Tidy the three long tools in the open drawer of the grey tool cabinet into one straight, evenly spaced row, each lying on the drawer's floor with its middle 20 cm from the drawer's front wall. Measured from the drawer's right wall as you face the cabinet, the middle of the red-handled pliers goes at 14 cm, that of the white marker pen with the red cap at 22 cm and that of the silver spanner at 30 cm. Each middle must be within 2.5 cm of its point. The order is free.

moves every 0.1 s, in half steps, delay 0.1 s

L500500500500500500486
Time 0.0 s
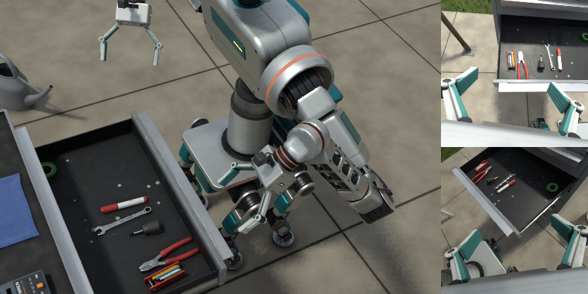C548 R452784583495573432400501509144e421775694 L527789458436573475469506595144e625804478

L489512497
L475530493502498496472
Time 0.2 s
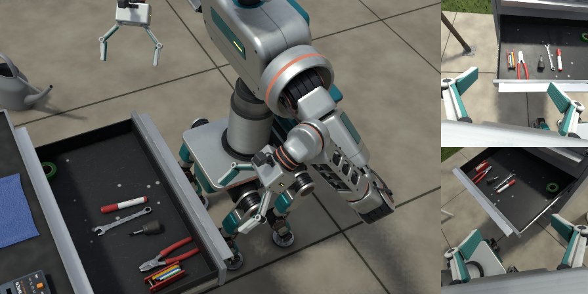C548 R453784583495573432400501509144e421775694 L527789458436573475469506595135e625804478

L455556489503494494500
L439574487504492491485
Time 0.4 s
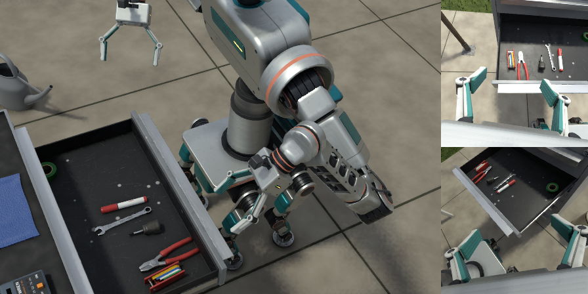C548 R452784583494573432400501509144e421775694 L524793457438575475468505595116e624804477

L429584486504490491500
L424588489506490490484
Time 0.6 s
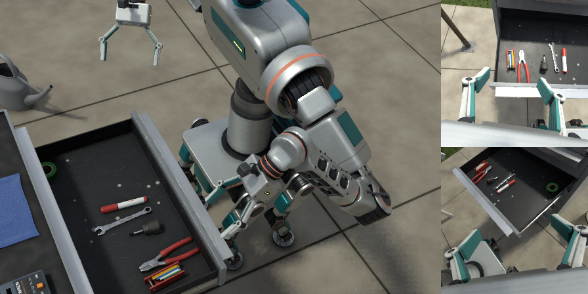C548 R452784583494573432400501509144e421775694 L518800456441577474466505594102e621803475

L423590494506488487500e459462454
L422588501509486483500e455434438
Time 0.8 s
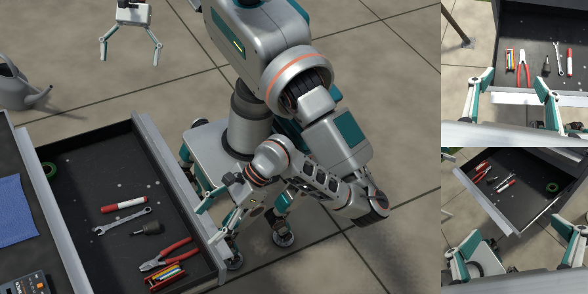C548 R453784583494573432400501509144e421775694 L511808455445580474463504593088e618800471

L436576509511486482486
L459558517512488484500
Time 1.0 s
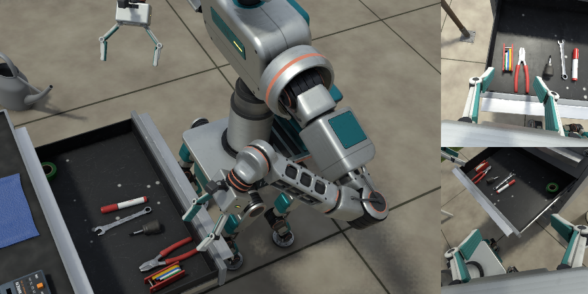C548 R452784583494573432400500509144e421775694 L504816456452584474459504591076e614792465

L480542521513490486500
L489532525513490486500e468436468
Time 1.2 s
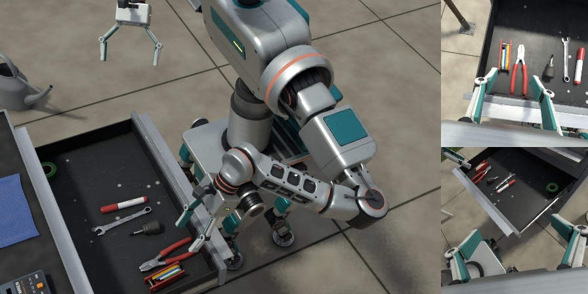C548 R453784583494573432400501509144e421775694 L502820458457587476456503590074e611784460

L496536525513490483500e463468475
L503544526515490482500
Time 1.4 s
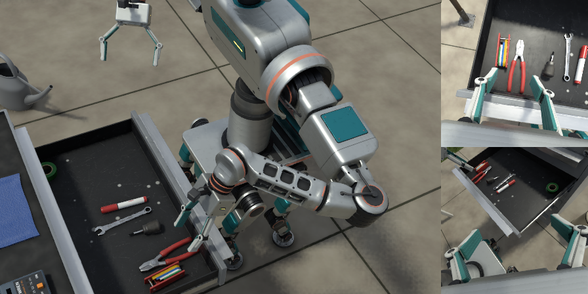C548 R452784583494573432400501509144e421775694 L501823460462590478453502588074e608780458

L508540521514492485500
L507524512
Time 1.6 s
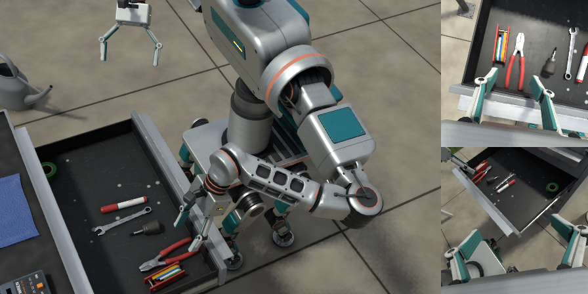C548 R452784583494573432400501509144e421775694 L502827462467593481451500587074e605781457

hold
hold
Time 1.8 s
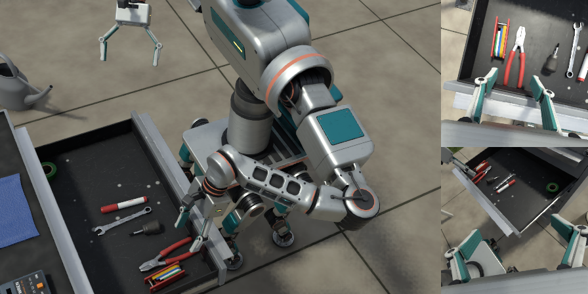C548 R453784583494573432400501509144e421775694 L503828463468593482450500587074e604782457

hold
L488530495500498500500
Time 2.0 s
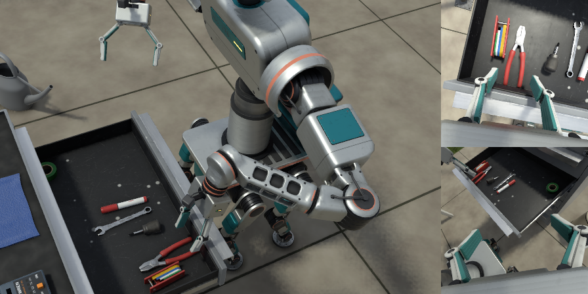C548 R452784583495573432400501509144e421775694 L503828463469593482450500587074e604782457

L476556491500496500500
L471572489500496500500
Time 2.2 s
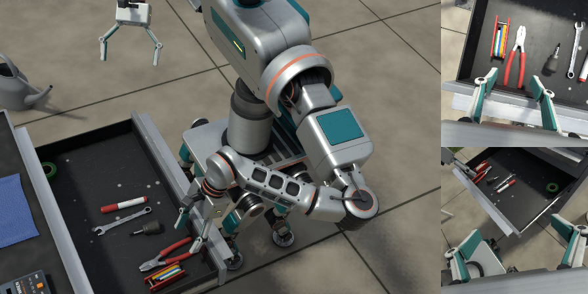C548 R453784583494573432400501509144e421775694 L501832462469593482449500586074e603786458

L475562489
L484544493
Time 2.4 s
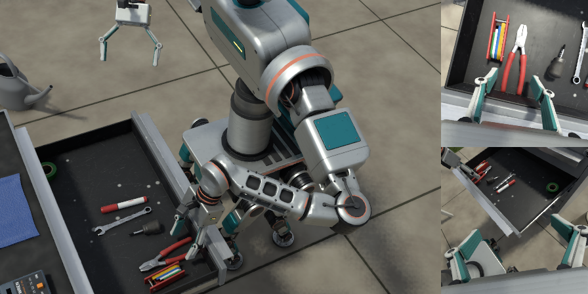C548 R452784583495573432400501509144e421775694 L498838461469593482448500586074e601791459

L491528496
hold
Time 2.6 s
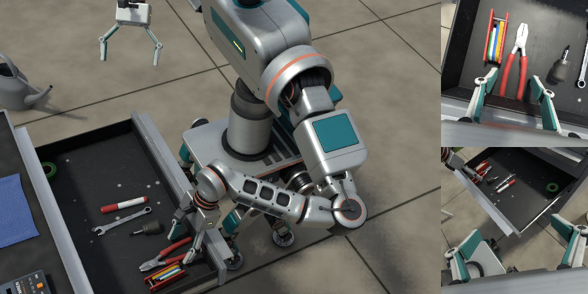C548 R453784583494573432400501509144e421775694 L497841460469593482448500586074e600794460

L497506499
hold
